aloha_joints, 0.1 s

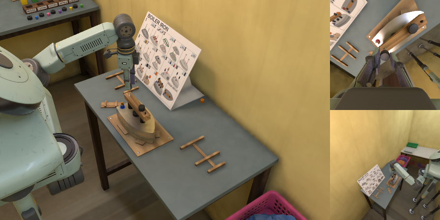R joints -87 112 67 97 64 108 -158, 603 252 200, 0 1 -100, -65 -76 -1, 25. Torso joints 603. Base. Camera 122 -726 1023, 41 62 -67, 83 -55 0
[-1.526, 1.961, 1.177, 1.698, 1.123, 1.886, -2.750, 0.21, 0.603, 0.000, 0.000, 0.000]

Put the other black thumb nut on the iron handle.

[-1.545, 1.961, 1.224, 1.740, 1.124, 1.824, -2.749, 0.18, 0.604, 0.000, 0.000, 0.000]
